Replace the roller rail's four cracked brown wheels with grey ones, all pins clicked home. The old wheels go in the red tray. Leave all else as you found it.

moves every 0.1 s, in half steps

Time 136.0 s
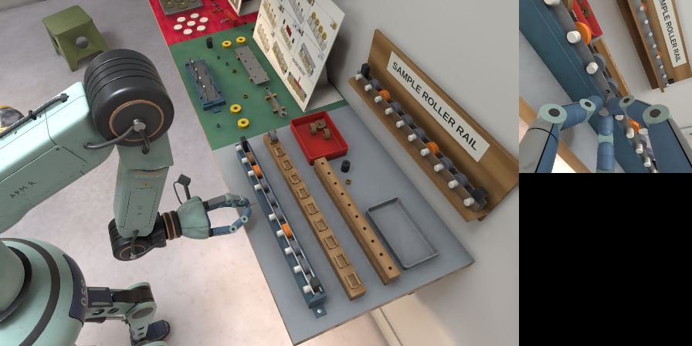C555 R482679351591518537541449424008t500488647i508505645m488507647e452586339

R510510502
R506502501
hold
hold
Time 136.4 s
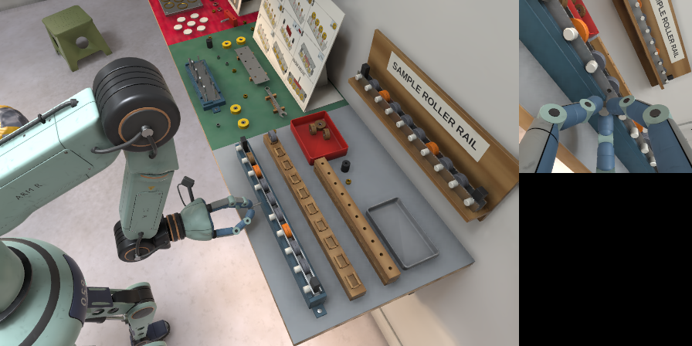C555 R483680351592516536539451422008t500488647i508505645m488507647e452588340

hold
R508500501
R513500504
R511500504
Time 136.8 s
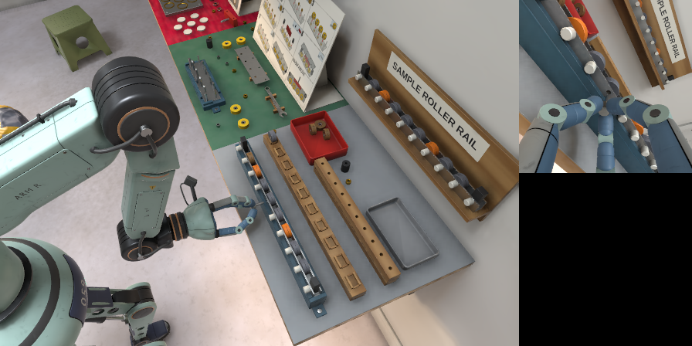C555 R485680351592516536539451422008t500488647i508505645m488507647e452587340

R509500504
R509500504
R509500504
R509500504
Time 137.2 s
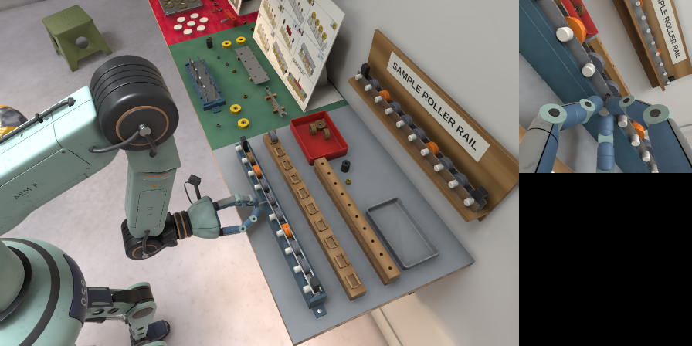C555 R487680352592516536539451422008t500488647i508505645m488507647e452587339

R508500503
R506500501
R502500500
Rt499509496i493496496m511491493
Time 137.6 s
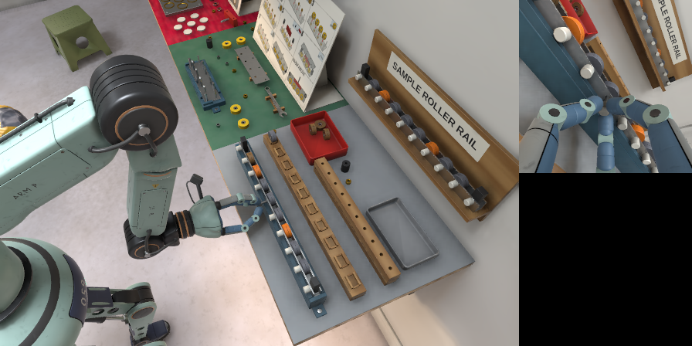C555 R488680352592516536539451422008t500488647i508505645m488507647e452586339

Rt499508496i496497497m510493494
R502500500t499508496
R508500503t499508496m510492494
R513500504t499506498i496497498m508494496
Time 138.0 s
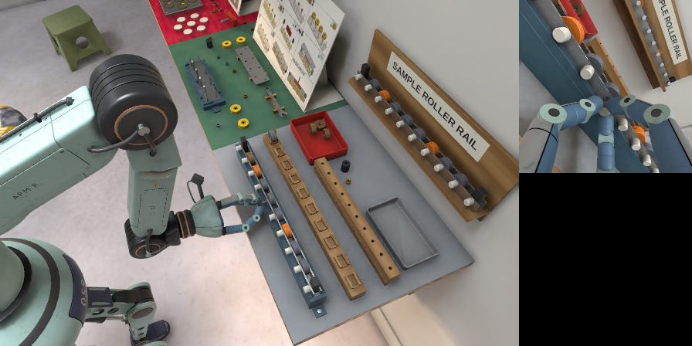C555 R489680353592516536539451422008t500488647i509505645m488507647e452586339

R511498504t500502500i499499500m502498499
Rt500499500i501501500m499500500
Rt500497500i503502500m497502500
Rt500496500i504502500m496502500
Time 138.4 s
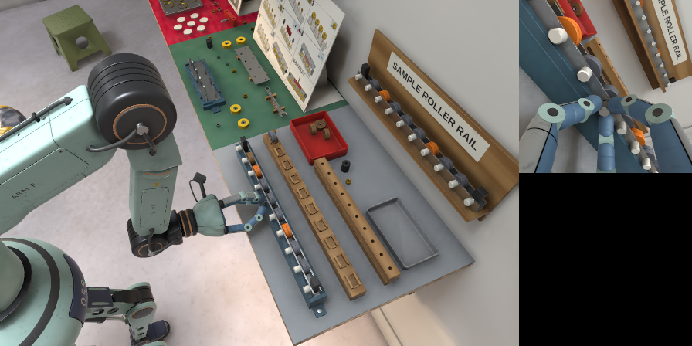C555 R490680353592516536539451422012t500486647i511506645m486509647e452585339

Rt500496500
Ri501500500m498501500
Rt500497500
R500502500t500497500i499500500
R492502499
